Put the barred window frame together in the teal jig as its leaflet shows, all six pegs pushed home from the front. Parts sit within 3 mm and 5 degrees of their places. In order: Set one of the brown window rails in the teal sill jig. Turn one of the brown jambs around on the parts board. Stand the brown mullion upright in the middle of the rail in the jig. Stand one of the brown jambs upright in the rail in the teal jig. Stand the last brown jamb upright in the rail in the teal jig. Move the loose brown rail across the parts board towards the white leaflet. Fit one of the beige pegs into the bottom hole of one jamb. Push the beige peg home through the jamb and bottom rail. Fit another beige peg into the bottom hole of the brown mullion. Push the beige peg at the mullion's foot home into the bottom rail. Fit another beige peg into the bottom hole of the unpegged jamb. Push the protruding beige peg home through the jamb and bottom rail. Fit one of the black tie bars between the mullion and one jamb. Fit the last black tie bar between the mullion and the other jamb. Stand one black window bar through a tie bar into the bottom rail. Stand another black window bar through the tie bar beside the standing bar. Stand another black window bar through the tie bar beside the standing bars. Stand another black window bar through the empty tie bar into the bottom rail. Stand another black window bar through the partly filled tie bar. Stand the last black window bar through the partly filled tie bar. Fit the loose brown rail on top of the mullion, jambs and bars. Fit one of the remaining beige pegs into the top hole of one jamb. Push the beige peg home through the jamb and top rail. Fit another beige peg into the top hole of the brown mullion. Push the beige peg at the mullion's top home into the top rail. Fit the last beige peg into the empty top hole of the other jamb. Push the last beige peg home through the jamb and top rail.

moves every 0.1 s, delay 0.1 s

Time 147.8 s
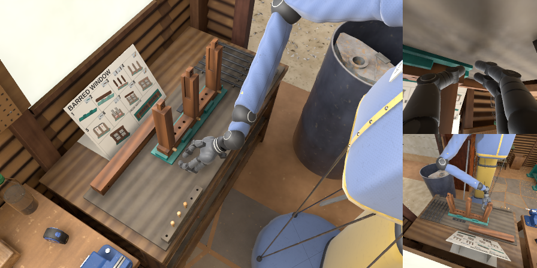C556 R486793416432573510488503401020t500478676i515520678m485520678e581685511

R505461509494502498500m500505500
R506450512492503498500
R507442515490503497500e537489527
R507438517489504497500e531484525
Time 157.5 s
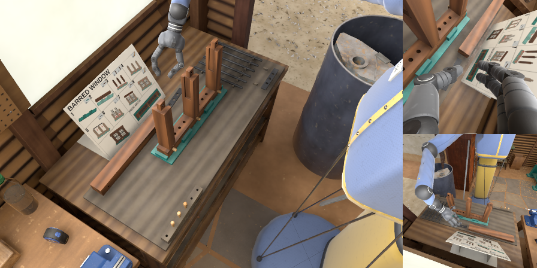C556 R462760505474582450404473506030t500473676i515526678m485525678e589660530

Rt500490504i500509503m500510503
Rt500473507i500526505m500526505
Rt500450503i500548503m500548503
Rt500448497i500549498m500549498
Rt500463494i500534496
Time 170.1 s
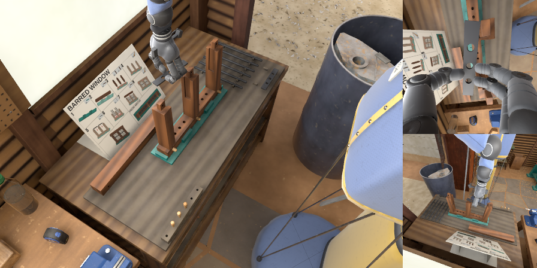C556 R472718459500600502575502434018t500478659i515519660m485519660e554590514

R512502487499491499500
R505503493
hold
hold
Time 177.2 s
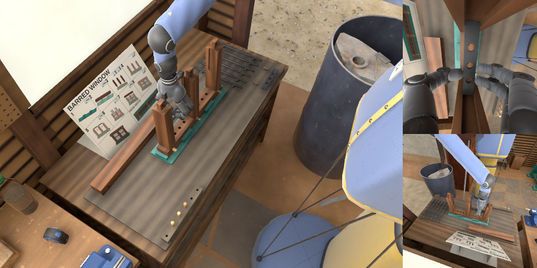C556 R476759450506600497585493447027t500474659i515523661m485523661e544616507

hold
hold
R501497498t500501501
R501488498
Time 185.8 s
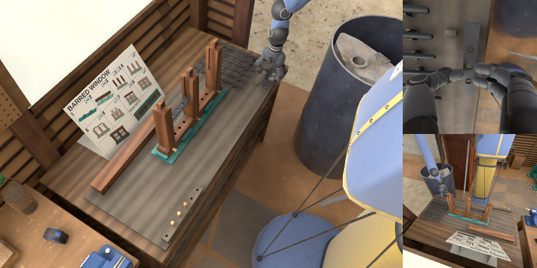C556 R583792532500600500585500447018t500478659i515518660m485518661e657630552

R467460477500500500500e483490502
R461459473e475490502
R462458471500501500500e474491501
R465457471e475490501
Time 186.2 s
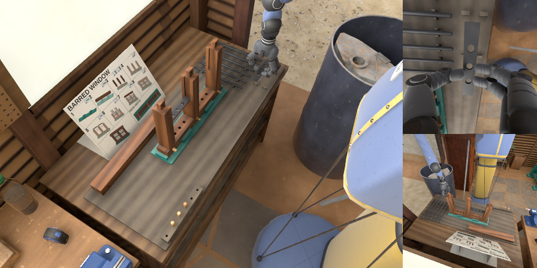C556 R569775522499600500585501447018t500478659i515518660m485518661e652625553

R467456471500500500500e476489501
R468455470e473488500
R470454469500500500500e472487499
R471453469e473485499
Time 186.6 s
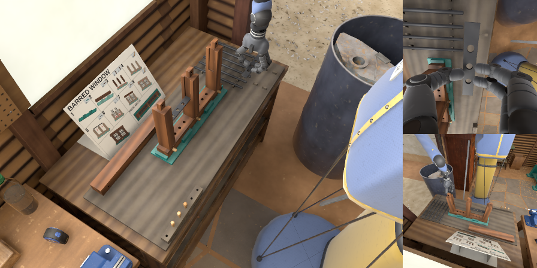C556 R554756509498600500585502447018t500478659i515518660m485518661e641620553

R471453470e471483498
R468454473e466482496
R463456476e463483495
R458459481500500499500
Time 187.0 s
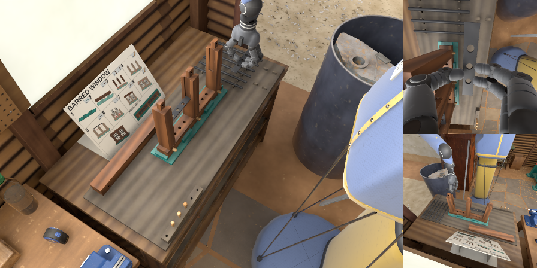C556 R540737497498600500584502447018t500478659i515518660m485518661e627612552

R454462485
R450466490e456482487
R449471494500499499500e457481486
R452476498e459477484
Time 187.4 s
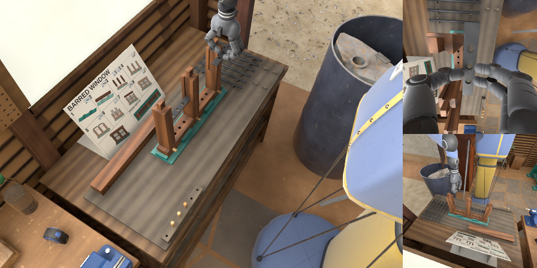C556 R519721492499600500585501447018t500478659i515518660m485518661e609604547

R460484501501500499500e463470483
R472493502e473473486
R484500501e485489492
R494501500
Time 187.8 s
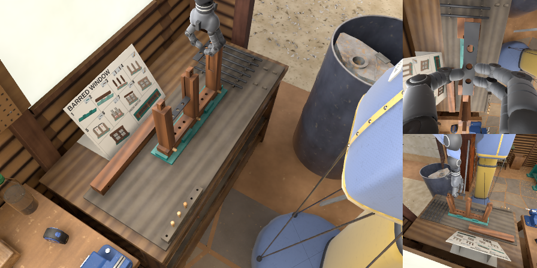C556 R503717493501600500585499447018t500478659i515518660m485518661e592593540

hold
hold
hold
hold
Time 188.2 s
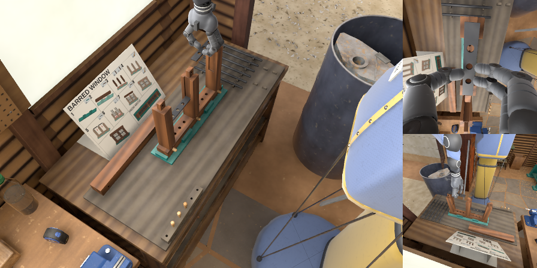C556 R503718493500600500585500447018t500478659i515518660m485518661e591592540

hold
hold
hold
hold
hold
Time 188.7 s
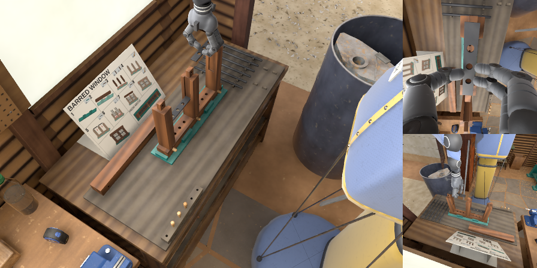C556 R502718493500600500585500447018t500478659i515518660m485518661e591592540

hold
R501498498
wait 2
R499500492501499502500
R496503487502499503500
R496506489
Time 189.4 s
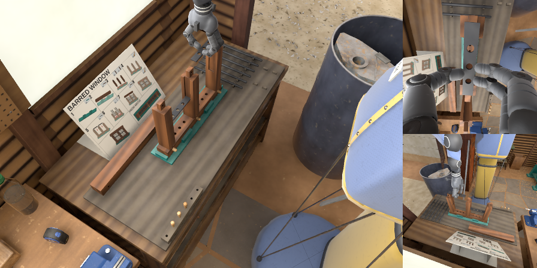C556 R502718492499600500585501447018t500478659i515518660m485518661e591592540

R498508493501500501500
R500512497
R501514498
R501514499
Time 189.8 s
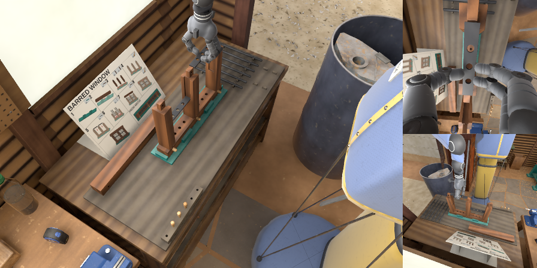C556 R501723489497600502585504448018t500478659i515518660m485518661e588595539

R500510499
R500505498
hold
hold
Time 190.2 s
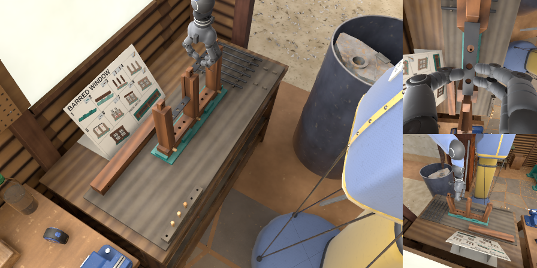C556 R501728489497600502585503448018t500478659i515518660m485518661e587598539

hold
hold
R501499499500500501500
R501499499501500501500
R501500499501500501500e500499500
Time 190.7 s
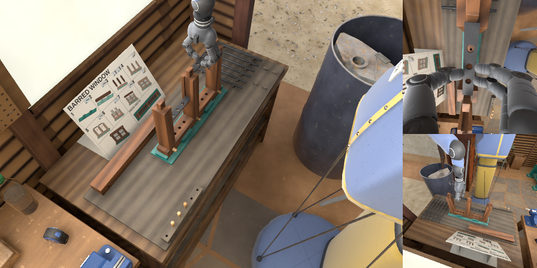C556 R501728489496600502585504448018t500478659i515518660m485518661e588599539

R501501498
R501502498t500513492m500491495
R501502498
R500502499
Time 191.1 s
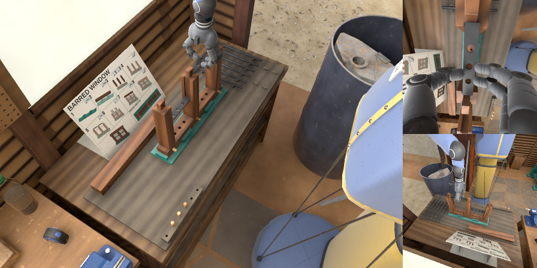C556 R501729489496600503585505448018t500478659i515518660m485518661e587598539

R500503499
hold
R501499498
hold
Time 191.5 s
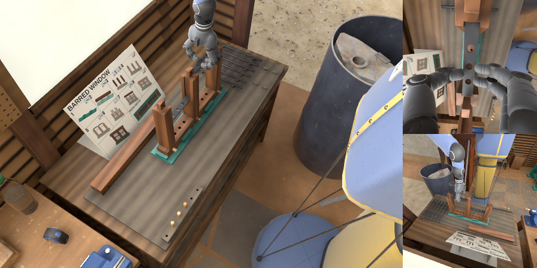C556 R501731490496600503585505448018t500478659i515518660m485518660e587599539

hold
hold
R501509499
R501520499
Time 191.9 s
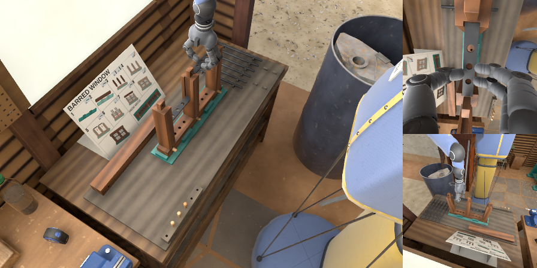C556 R501731489495600503585505448018t500478659i515518660m485518660e587599539

R501528498
R500531498i500489494m500491497
R500533499e493521497
R501532499e493518497
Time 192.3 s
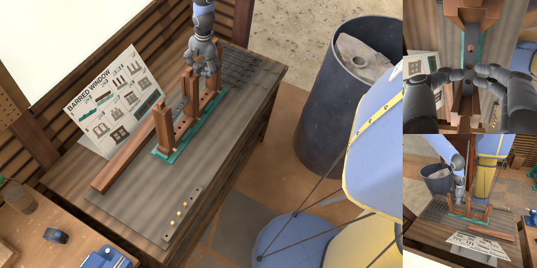C556 R501745489496600503585505448018t500478659i515518660m485518661e585607538

R501527498
R501521498
R501514498
R501509499
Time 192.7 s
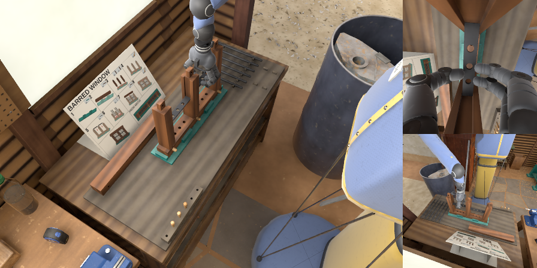C556 R501757489496600503585505448018t500478659i515518660m485518661e582613537

R501504499
hold
hold
Rt500510494i500492496m500493497
Rt500504498i500497499m500498499
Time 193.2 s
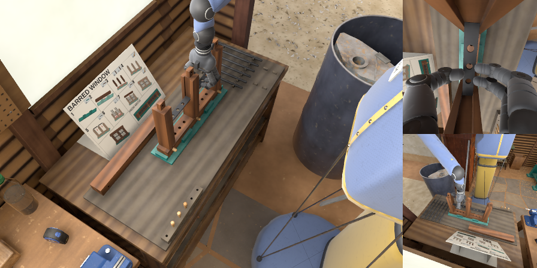C556 R501759490496600503585505448018t500478659i515518660m485518661e582615536

Rt500499500i500501500m500501500
Rt500498500i500502500m500502500
Rt500496500i500504500m500504500
Rt500491500i500510500m500511499
Rt500494500m500509499
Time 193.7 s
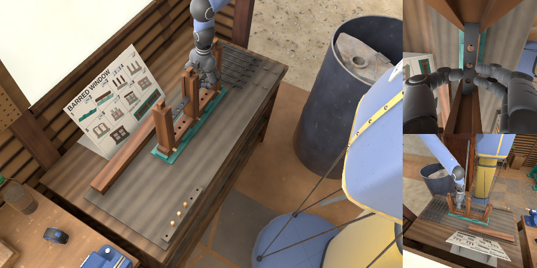C556 R501759490496600503585505448022t500476659i515520660m485520661e582615536

Rt500497499
hold
hold
hold
hold
